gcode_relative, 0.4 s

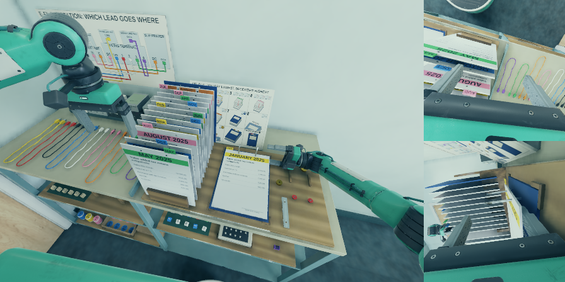R 691 -155 77, 11 99 -3, 4 -4 -100, 87. L 435 324 379, 0 0 -100, 0 100 0, 110. Base. Camera 136 13 678, 70 11 -70, 16 -99 0

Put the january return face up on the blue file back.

T1 G91 G1 X-0.6 Y-13.2 Z-0.3 A0.0 B0.0 C0.0 S86.6
